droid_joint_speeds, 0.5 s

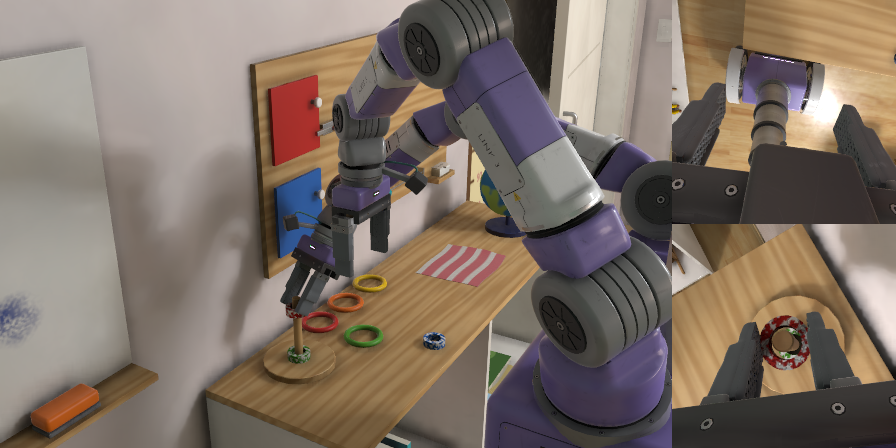R joints 2 66 -5 68 30 39 82, 620 -59 132, 19 55 -81, 94 -34 0, 38. L joints -29 34 -4 102 -19 54 38, 429 13 302, 0 0 -100, 0 -100 0, 94. Torso joints 388. Camera -126 910 782, 52 -77 -37, -83 -55 -2

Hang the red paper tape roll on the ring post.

[0.11, 0.32, 0.05, -0.21, 0.03, -0.11, -0.14, 0.63, 0.00, 0.00, 0.00, 0.00, 0.00, 0.00, 0.00, 0.00, 0.000]
